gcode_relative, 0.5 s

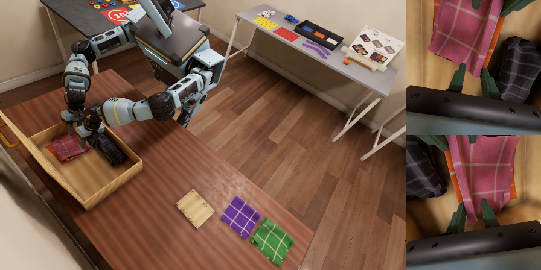R 641 -65 50, 34 8 -94, 94 1 34, 30. L 641 43 51, 34 -9 -94, -94 -1 -34, 30. Base. Camera 868 759 1005, -57 -30 -76, -64 75 19

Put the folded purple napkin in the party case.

T1 G91 G1 X-4.5 Y0.2 Z2.4
T2 G91 G1 X-4.3 Y-0.3 Z2.3 A0.0 B0.0 C0.5 S29.9
